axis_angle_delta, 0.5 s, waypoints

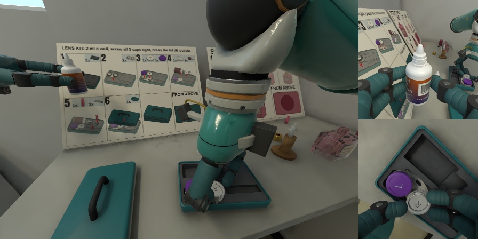R 304 -111 27, 0 0 -100, 54 -84 -1, 22, tips 0 -21 130, 12 17 131, -12 19 131. L 501 131 184, 6 -98 -18, -100 -6 -1, 26, tips 0 22 145, 12 -21 146, -12 -21 146. Base. Head -14 26. Camera 194 -22 217, 87 -22 -43, -25 -97 0

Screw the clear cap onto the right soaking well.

right rotation: -0.62 0.45 -0.65 0.2; gripper: 0.7; thumb: 0.0 1.3 -0.7; index: 0.0 -1.1 -0.5; middle: 0.0 -1.0 -0.4
left position: 0.0 0.0 0.0; gripper: 1.1; thumb: 0.0 -1.2 -0.4; index: 0.0 0.8 -0.2; middle: 0.0 1.1 -0.4
head: 0.0 -0.1
